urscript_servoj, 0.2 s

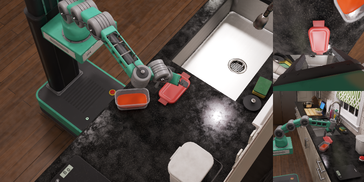R joints 17 57 -2 47 -80 59 -42, 660 35 1008, 6 51 -86, -97 -16 -16, 110. Torso joints 528. Camera 1107 -859 2531, -31 41 -86, 78 62 2
servoj([0.2972, 0.9930, -0.0325, 0.8244, -1.3962, 1.0287, -0.7338])
rq_move(0)
set_torso([0.528])

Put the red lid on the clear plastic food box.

servoj([0.2754, 1.1013, -0.0994, 0.8028, -1.3990, 1.0524, -0.5676])
